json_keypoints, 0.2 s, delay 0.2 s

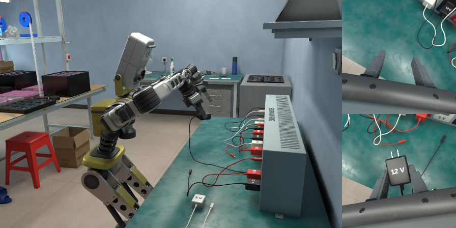R 438 -75 224, 46 21 -87, 42 -91 1, 39. L 450 352 206, 54 11 -84, 20 -98 0, 54. Base. Camera 529 -1414 605, -17 95 -27, 98 17 -3
{"right": {"points": [383.6, -100.2, 328.0, 425.9, -48.7, 223.9, 450.7, -102.1, 224.3]}, "left": {"points": [385.8, 338.5, 306.1, 457.6, 315.9, 205.6, 442.7, 388.2, 205.7]}, "base": [0.0, 0.0, 0.000]}

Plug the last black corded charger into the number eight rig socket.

{"right": {"points": [325.4, -43.4, 388.2, 378.1, -6.5, 284.1, 388.9, -54.3, 284.1]}, "left": {"points": [385.8, 338.3, 306.4, 457.6, 315.5, 205.9, 442.7, 387.9, 206.1]}}
